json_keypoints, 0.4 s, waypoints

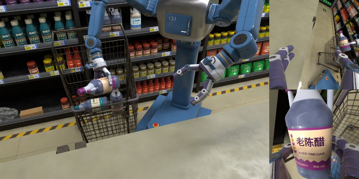R 616 -233 861, 36 48 -80, -15 -81 -56, 84, tips 0 -55 145, 12 46 147, -12 47 147. L 709 223 1050, 44 -62 -65, -59 -74 31, 111, tips 0 65 146, 12 -64 147, -12 -64 147. Camera 1337 375 1499, -70 -41 -59, -49 87 -3
{"right": {"points": [572.5, -290.7, 956.2, 623.8, -190.4, 889.9, 607.9, -275.0, 831.3], "thumb": [0.0, -54.6, 145.1], "index": [11.5, 46.5, 146.9], "middle": [-11.5, 46.7, 146.7]}, "left": {"points": [656.0, 297.1, 1128.3, 669.9, 173.8, 1070.6, 747.9, 271.5, 1030.2], "thumb": [0.0, 64.9, 145.7], "index": [11.5, -63.6, 146.8], "middle": [-11.5, -63.6, 146.8]}}

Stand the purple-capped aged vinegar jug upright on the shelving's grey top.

{"right": {"points": [626.9, -208.6, 1004.3, 660.2, -96.5, 952.2, 690.2, -164.3, 902.1], "thumb": [0.0, -15.2, 140.9], "index": [11.5, 10.2, 139.7], "middle": [-11.5, 8.7, 138.7]}, "left": {"points": [642.4, 281.9, 1059.9, 659.2, 149.5, 1029.3, 756.1, 234.2, 1000.3], "thumb": [0.0, 65.2, 145.8], "index": [11.5, -64.2, 147.1], "middle": [-11.5, -64.2, 147.1]}}
